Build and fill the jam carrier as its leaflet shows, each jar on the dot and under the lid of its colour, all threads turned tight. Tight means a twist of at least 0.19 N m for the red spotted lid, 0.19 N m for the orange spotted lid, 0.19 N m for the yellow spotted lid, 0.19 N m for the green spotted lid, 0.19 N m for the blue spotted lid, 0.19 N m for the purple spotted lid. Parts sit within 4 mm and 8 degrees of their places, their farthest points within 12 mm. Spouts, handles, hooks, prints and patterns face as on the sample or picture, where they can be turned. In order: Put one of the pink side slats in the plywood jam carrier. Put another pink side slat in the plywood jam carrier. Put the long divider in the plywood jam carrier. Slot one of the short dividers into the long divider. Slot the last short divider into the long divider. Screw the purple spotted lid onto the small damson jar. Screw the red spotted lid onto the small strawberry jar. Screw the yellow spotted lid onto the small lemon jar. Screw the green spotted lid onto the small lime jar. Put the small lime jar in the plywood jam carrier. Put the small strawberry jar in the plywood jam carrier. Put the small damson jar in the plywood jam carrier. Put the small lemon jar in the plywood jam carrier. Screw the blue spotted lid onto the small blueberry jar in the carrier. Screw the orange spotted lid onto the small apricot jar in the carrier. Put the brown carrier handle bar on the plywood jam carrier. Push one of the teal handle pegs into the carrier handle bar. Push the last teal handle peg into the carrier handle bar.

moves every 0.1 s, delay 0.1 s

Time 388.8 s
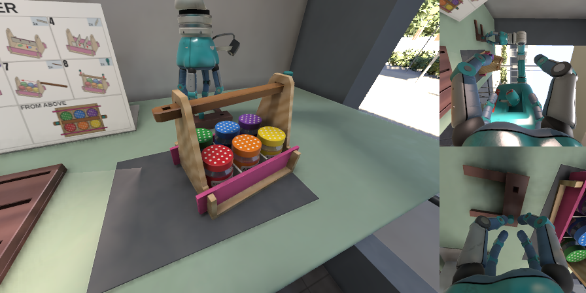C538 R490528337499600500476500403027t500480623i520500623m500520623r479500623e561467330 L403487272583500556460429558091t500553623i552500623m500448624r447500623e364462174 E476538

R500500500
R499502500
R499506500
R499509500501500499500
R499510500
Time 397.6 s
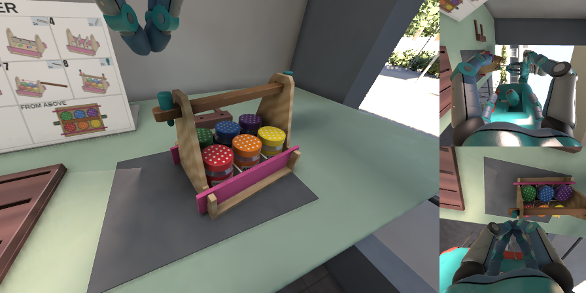C538 R486493288500600501597501476000t500494624i508500623m500507623r493500625e547450326 L403487272583500556461429558091t500553623i552500623m500448624r447500623e364462174 E476538

R529494514t500486500i513500500m500513501r486500499
R540495519
R544489522
R539483519
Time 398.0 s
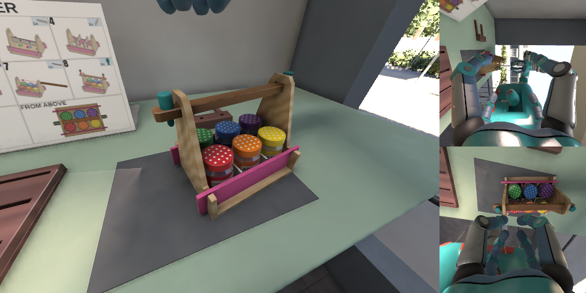C538 R498488294499600501597501476027t500479623i520500623m500520623r480500623e560448328 L403487272583500556460429558091t500553623i552500623m500448624r447500623e364462174 E476538

R529480514
R518483509e523490496
R511489505e515490496
R505494502e507492497
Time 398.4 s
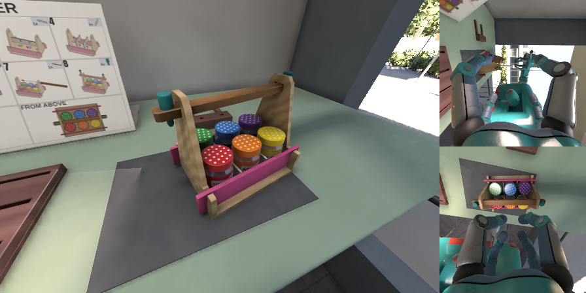C538 R512481301499600501597501476030t500478623i522500623m500521623r478500623e577444327 L403487272583500556460429558091t500553623i552500623m500448624r447500623e364462174 E476538

hold
hold
hold
hold
